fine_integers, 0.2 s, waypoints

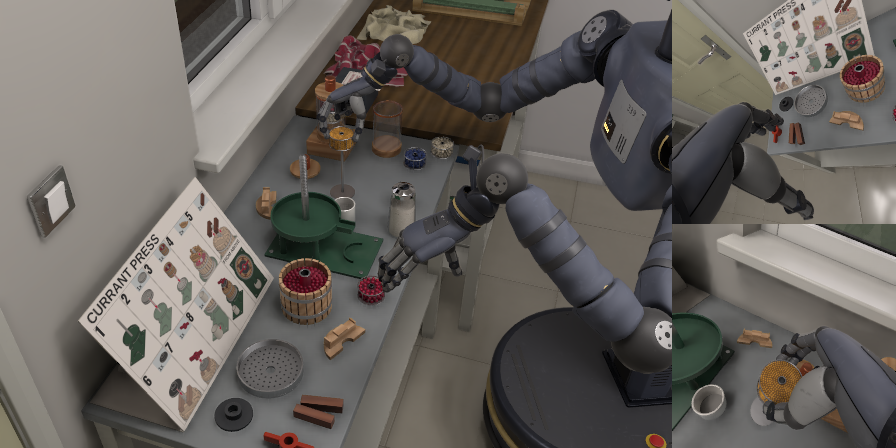R 632 -266 169, 13 35 -93, 94 -34 0, 49, tips 16 14 124, 24 77 125, 6 78 125, -10 43 56, -22 42 51. L 550 292 269, 0 0 -100, -100 0 0, 96, tips 15 12 123, 21 -106 124, 4 -106 125, -13 -107 122, -28 -104 102. Camera 747 1150 1129, -5 -75 -65, -100 8 -2
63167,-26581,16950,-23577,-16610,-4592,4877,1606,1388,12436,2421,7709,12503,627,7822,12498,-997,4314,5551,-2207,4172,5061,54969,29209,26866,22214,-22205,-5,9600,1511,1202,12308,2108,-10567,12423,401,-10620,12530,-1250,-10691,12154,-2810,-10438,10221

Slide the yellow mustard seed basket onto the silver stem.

63182,-26579,16234,-23570,-16609,-4607,3382,1714,3772,11963,2287,6573,12321,614,6559,12198,-1009,4337,5539,-2175,4171,5053,54955,29206,26868,22225,-22193,-3,9600,1511,1202,12308,2108,-10567,12423,401,-10620,12530,-1250,-10691,12154,-2810,-10438,10221
